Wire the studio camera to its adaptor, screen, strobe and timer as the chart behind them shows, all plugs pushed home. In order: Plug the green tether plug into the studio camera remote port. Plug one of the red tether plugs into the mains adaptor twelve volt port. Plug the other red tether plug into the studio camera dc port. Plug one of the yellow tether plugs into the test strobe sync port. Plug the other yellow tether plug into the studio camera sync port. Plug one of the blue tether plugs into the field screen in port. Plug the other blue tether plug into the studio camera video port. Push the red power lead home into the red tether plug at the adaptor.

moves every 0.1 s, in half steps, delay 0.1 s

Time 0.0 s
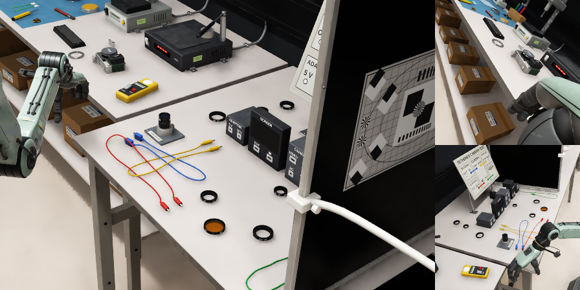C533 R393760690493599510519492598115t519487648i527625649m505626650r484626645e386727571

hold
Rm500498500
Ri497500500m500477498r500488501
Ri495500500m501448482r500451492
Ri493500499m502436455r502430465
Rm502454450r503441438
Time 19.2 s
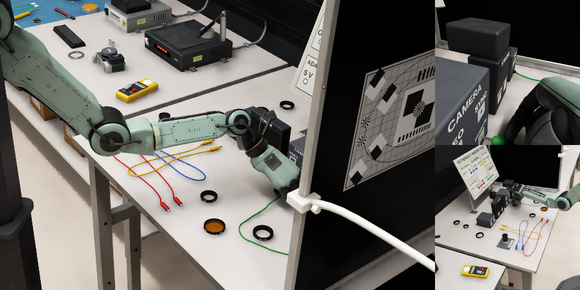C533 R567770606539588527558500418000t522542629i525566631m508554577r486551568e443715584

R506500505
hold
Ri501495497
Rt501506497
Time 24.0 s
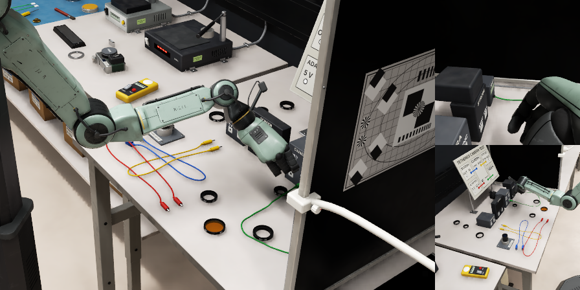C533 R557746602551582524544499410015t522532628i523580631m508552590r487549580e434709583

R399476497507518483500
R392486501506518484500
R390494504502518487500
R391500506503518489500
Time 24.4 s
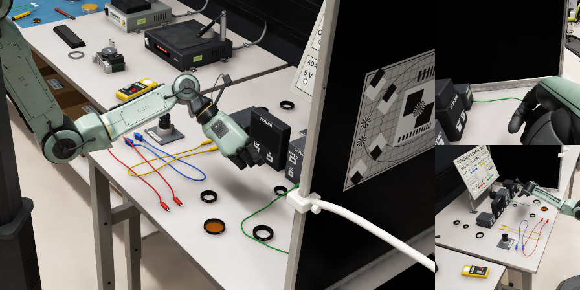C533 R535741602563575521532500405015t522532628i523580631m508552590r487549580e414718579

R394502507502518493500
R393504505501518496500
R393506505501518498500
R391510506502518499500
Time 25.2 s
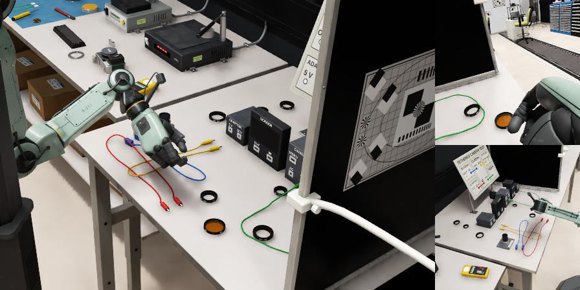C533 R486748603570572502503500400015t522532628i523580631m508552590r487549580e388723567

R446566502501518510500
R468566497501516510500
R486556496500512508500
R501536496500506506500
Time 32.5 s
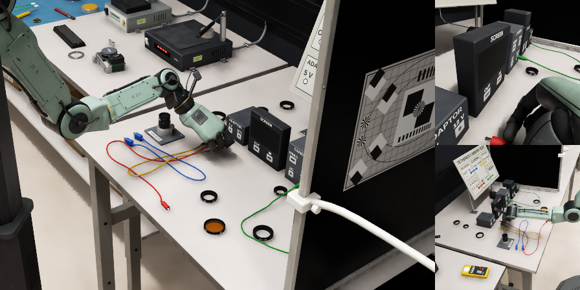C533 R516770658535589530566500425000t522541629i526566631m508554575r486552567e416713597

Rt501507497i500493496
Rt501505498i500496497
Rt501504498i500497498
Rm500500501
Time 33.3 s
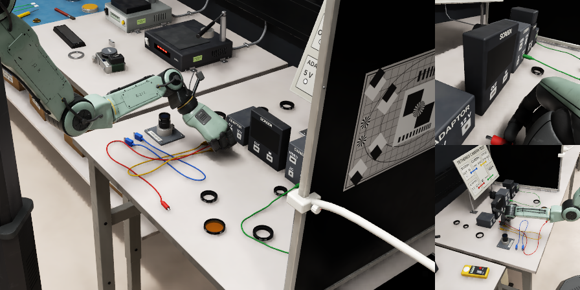C533 R518770659533589531567500426000t523541629i525566631m508554576r486552568e417711599

R523498520501504498500
R519498515501504498500
R514498511
R511498507
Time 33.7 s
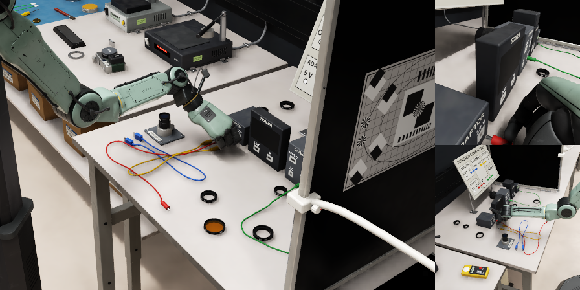C533 R522770663536588530565500424000t523541629i525566631m508554576r486552568e422708604

R508500506
R506500505
R506498505
Rt501505498i501495498
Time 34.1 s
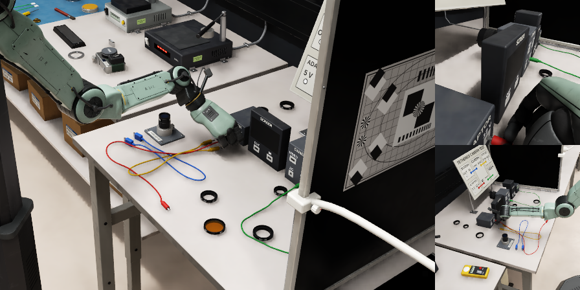C533 R524770664536588530565500424000t523541629i525566631m508554576r486552568e423706606

Rt501506497i501494497r500500499
Rt501507497
Ri501493496
R501500502500504500500t502509496i502491495
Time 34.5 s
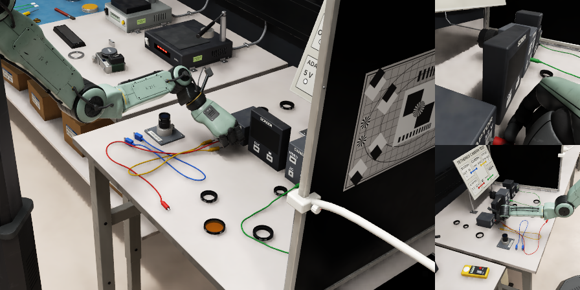C533 R524769665536588530565500424000t523541629i525566631m508554576r486552568e424706606

R501500504500508500500t502510495i502490494
R504500507500514500500t502513493i503487492
R509498510500520500500t502516492i503485491
R512496511500520500500t503518490i503483489m500500499
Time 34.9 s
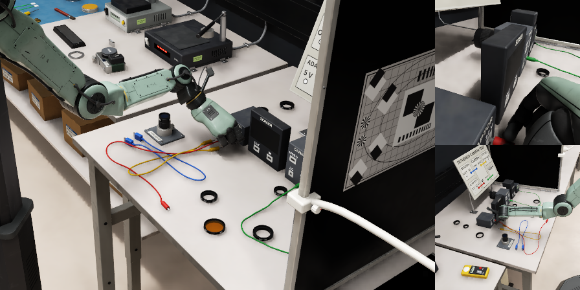C533 R524770665538588528560500420000t523541628i525566631m508554576r486552567e425704609

R513496515500512500500t504519489i503481487
R513496515t506521489i504480486
R514496512500502500500
R514496511
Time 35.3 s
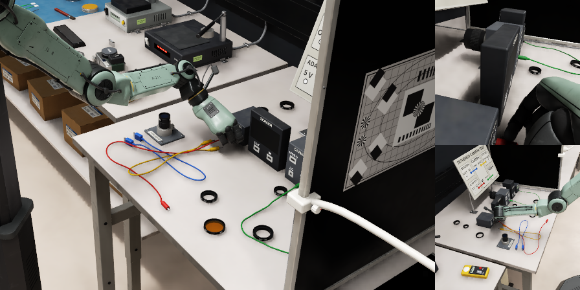C533 R526769666540588524552500414000t520542628i525567631m508554575r486552567e429698614

hold
hold
hold
hold
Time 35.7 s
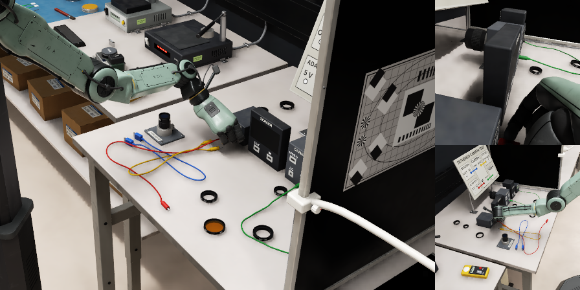C533 R526770667540588524551500414000t521543628i525567631m508554575r486552567e430697616

R510496505
R512496507
R514498506
hold
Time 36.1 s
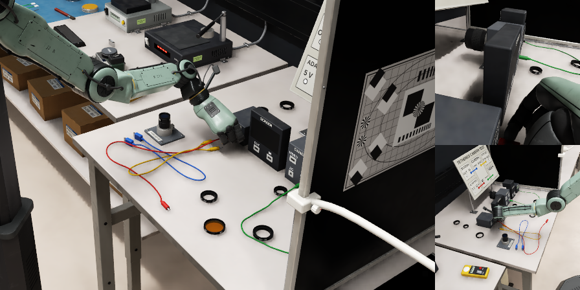C533 R526770667540588524551500414000t521543628i525567631m508554575r486552567e430697616

R514498504
hold
hold
hold
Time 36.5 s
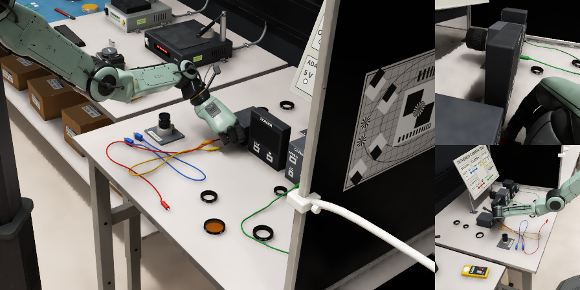C533 R527770667540588524551500414000t521542628i525566631m508554575r486552567e431696616

hold
R511498503
hold
R511500501
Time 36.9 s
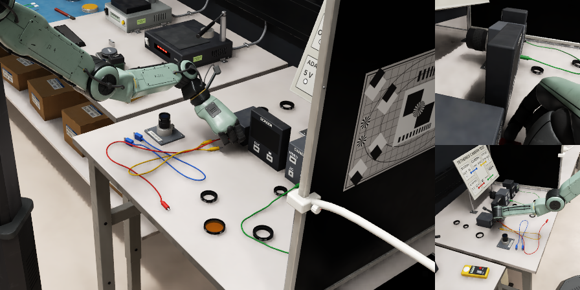C533 R527770667540588524551500414000t521542628i525566631m508554575r486552567e431696616

hold
hold
hold
hold
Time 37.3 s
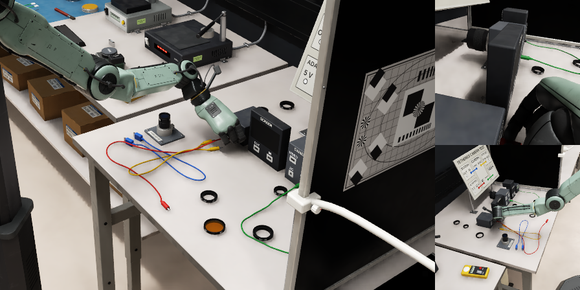C533 R527770667541588524552500414000t521542628i525566631m508554575r486552567e431695617

R504500499t503512494i502489493
R498500499500500500500t500501500i500499500
Rt500499500i500501500
hold
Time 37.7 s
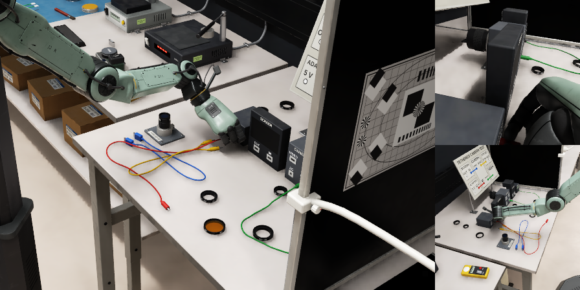C533 R527770667541588524552500414000t521542629i525566631m508554575r486552567e431696616

Rt500499500i500501500
Rt500499500i500502500
Rt500495500i499505500
Ri499507499m500499506r500498505
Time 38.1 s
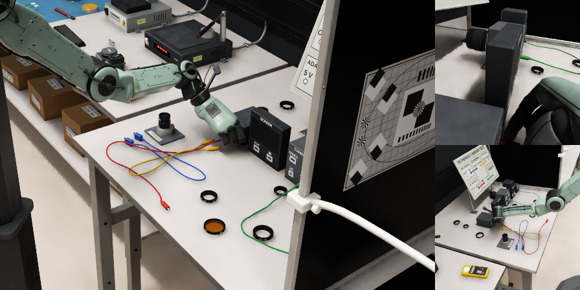C533 R527770667541588524551500414002t521540629i525568631m508554575r486552567e431696616

Rt501497500m500498509r500499506
R498498499m500499510r500499506
R495494497t501497500i500504500m500500507r500499506
R489486493t500494500i499506500m500500503r500499506
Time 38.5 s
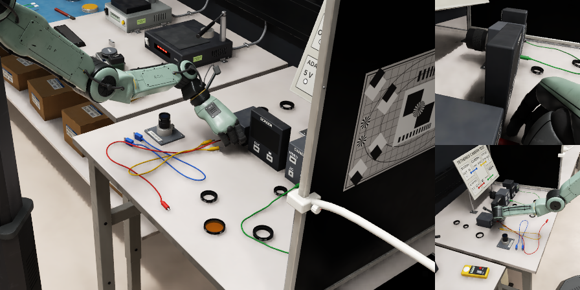C533 R527770667540588524552500414008t522537629i524575631m508552585r487550574e431696616

R479472485503504495500t500495500m500500503r500499505
R470462478504506493500t500498500
R464452471505508490500m500500502
R460444466505512488500
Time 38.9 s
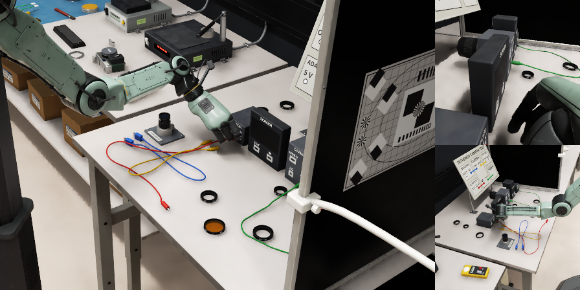C533 R522763663544586525549500413016t522532628i523580631m508552589r487549580e424703610

R455442461506514486500
R451438454507516483500
R445440443506518484500
R438452433506518484500
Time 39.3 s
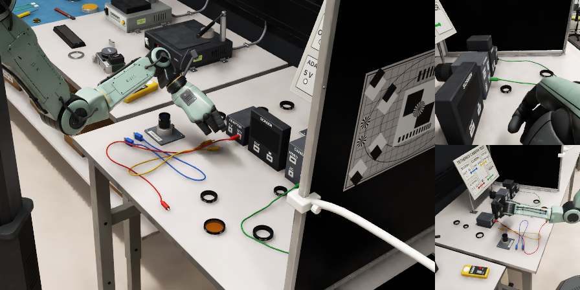C533 R512749654556579524539500408015t522532628i523581631m508552589r487549580e414712600

R434466426504518486500
R432478420503520489500
R431488418501520489500
R431498418502520491500
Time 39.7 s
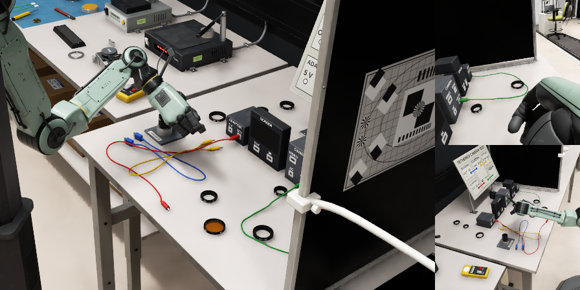C533 R498742637566573518527500404015t522532628i523581631m508552589r487549580e402719588

R430504419501520496500
R430508419499520498500
R432514420498518501500
R435524423499518502500
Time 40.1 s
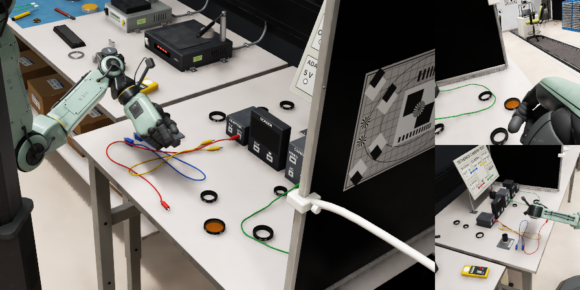C533 R481743616570571509512500401015t522532628i523581631m508552589r487549580e389723570

R441538428499520504500
R451556435498520507500
R465568446498518509500
R482568460499516511500
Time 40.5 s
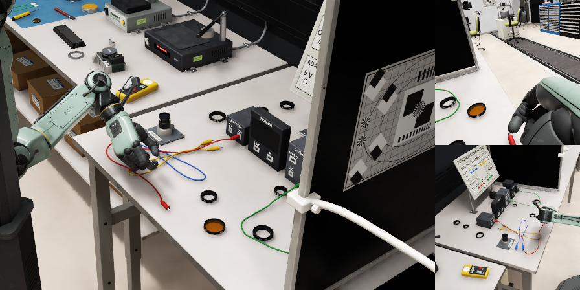C533 R470752603568573500500500400015t522532628i523581631m508552589r487549580e384723562

R495558470498514509500
R505538482500510506500
R508522491
hold
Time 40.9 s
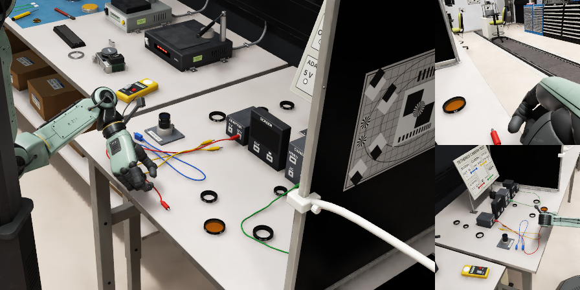C533 R470763597564576494491500400015t522532628i523581631m508552589r487549580e383723561

hold
R506504492501504504500
R516512485503510510500
R526520475503516516500
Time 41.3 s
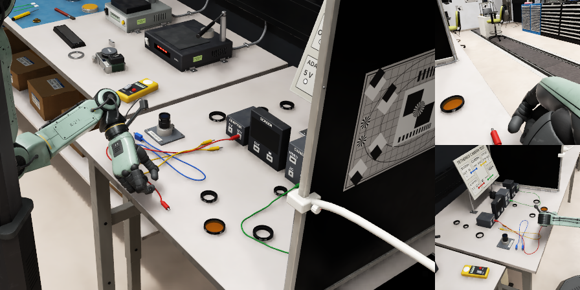C533 R471765595561579492487501401015t522532628i523581631m508552589r487549580e384723563

R533524469504520520500
R531528470503518518500
R524526476502514514500
R511526488500508508500
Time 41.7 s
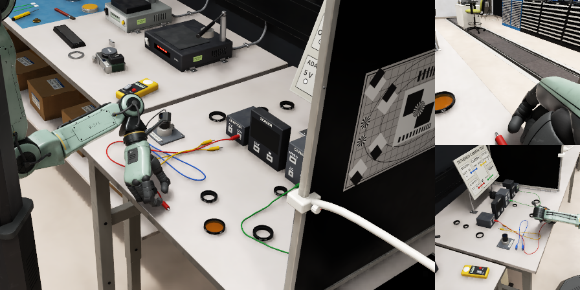C533 R478772589549586487474500403015t522532628i523581631m508552589r487549580e390723569

R501524498
R500518500
R500512500
R500506500
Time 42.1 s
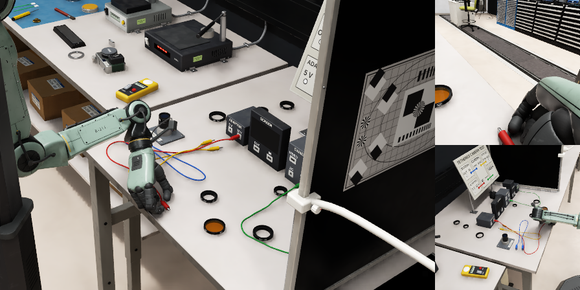C533 R478776588548587486473500404015t522532628i523581631m508552589r487549580e391723569

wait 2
Rt500503500i500497500
Rt500505500i501495500
hold
Ri501495500
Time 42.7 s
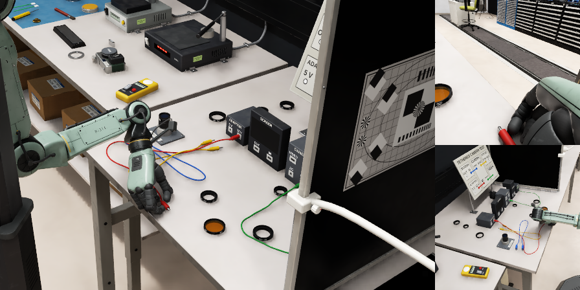C533 R478776588548587487473500404010t523535628i524577630m508552589r487549580e391723569

Ri500495500
Ri500495500
Rt499502500i500495500
Rt499503500i500495500
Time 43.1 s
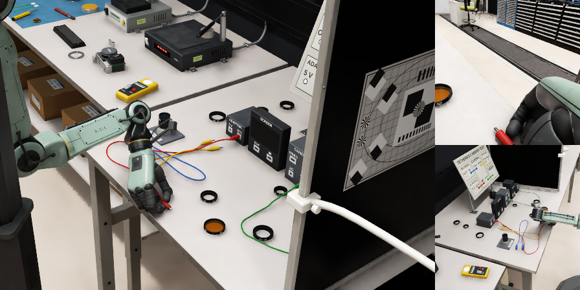C533 R478776588548587487473500404006t523537628i524572631m508552589r487549580e391723569

Rt500504500i501495500
Rt499500500i500499499
Rt500503498i501497497m500500498r500500497
Rt500506497i501494496m500500496r500500496
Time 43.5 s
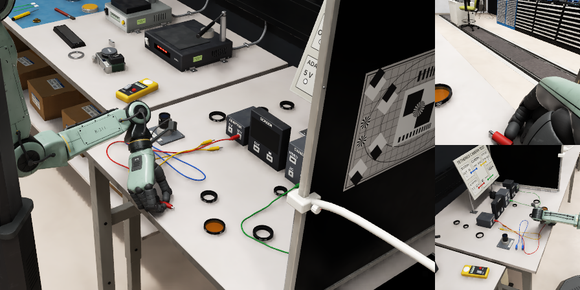C533 R478776588548587487473500404002t523539628i524568630m508552589r487549580e391723569

hold
Rt500504499i500496499m500500496r500500497
Rt500502500i500498500m500500496r500500497
Rm500500496r500500497
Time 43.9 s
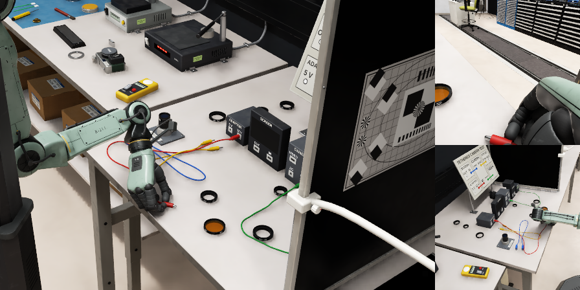C533 R478776588548587486473500404000t522541627i525566629m508552584r487549575e391723569

Rt501503500i500498500m500500496r500501497
R500498500t501504499i501497499m500500496r500501497
R500492500t501505499i501496499m500500496r500501497
R505476496499498498500t501504499r500501497
